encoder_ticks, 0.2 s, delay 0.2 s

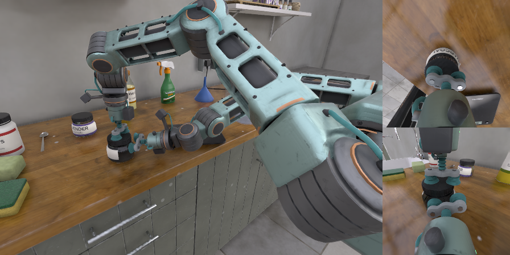R joints 92 -13 66 75 3 42 98, 597 295 46, 71 66 -23, 70 -67 26, 0. L joints 121 -13 -50 75 -67 -38 -109, 617 326 74, 0 1 -100, 64 -77 -1, 0. Torso joints 630. Camera 20 504 392, 71 -55 -44, -60 -80 2
3091,1895,2804,2900,2082,2527,3164,0,3427,1905,1476,2897,1287,1616,802,0,630

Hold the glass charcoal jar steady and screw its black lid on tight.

3094,1899,2803,2907,2083,2538,3163,40,3435,1904,1473,2905,1283,1619,795,40,630
